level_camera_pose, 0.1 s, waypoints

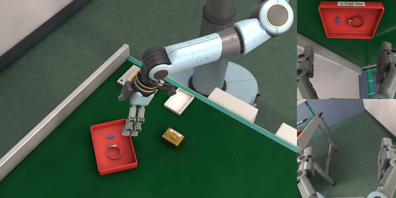R -183 949 1721, -61 10 -78, -72 33 61, 104. L -84 952 655, -41 91 -8, 21 1 -98, 104. Camera 1103, -1 80 60, 100 1 0
R454737680439510422428533561104 L479738414459591492521501402104

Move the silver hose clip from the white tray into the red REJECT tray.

done
